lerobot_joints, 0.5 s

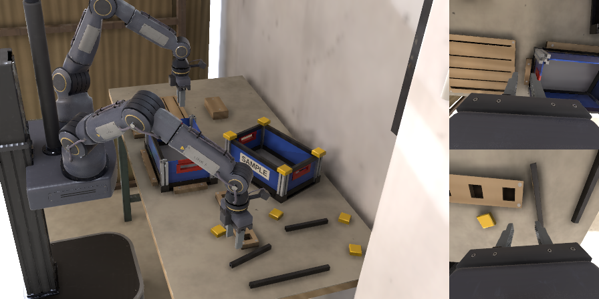R joints 45 41 4 66 -20 61 -44, 441 -591 42, 0 1 -100, 16 -99 -1, 45. L joints -48 38 -40 97 4 57 11, 461 97 147, 0 0 -100, -1 -100 0, 26. Torso joints 503. Base. Camera 6 -1636 1086, 29 79 -54, 95 -32 4
{"right_j1.pos": 45.4, "right_j2.pos": 40.9, "right_j3.pos": 4.2, "right_j4.pos": 66.1, "right_j5.pos": -19.7, "right_j6.pos": 60.9, "right_j7.pos": -43.9, "right_grip.pos": 41, "left_j1.pos": -47.7, "left_j2.pos": 37.7, "left_j3.pos": -39.6, "left_j4.pos": 96.6, "left_j5.pos": 4.1, "left_j6.pos": 57.4, "left_j7.pos": 10.6, "left_grip.pos": 24, "t1.pos": 503.0, "forward.pos": 0.0, "left.pos": 0.0, "turn_left.pos": 0.0}

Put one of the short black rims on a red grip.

{"right_j1.pos": 48.5, "right_j2.pos": 48.7, "right_j3.pos": 5.7, "right_j4.pos": 54.0, "right_j5.pos": -20.1, "right_j6.pos": 64.2, "right_j7.pos": -54.9, "right_grip.pos": 41, "left_j1.pos": -47.7, "left_j2.pos": 37.7, "left_j3.pos": -39.6, "left_j4.pos": 96.6, "left_j5.pos": 4.1, "left_j6.pos": 57.4, "left_j7.pos": 10.6, "left_grip.pos": 24, "t1.pos": 503.0, "forward.pos": -0.1, "left.pos": -0.1, "turn_left.pos": 0.0}
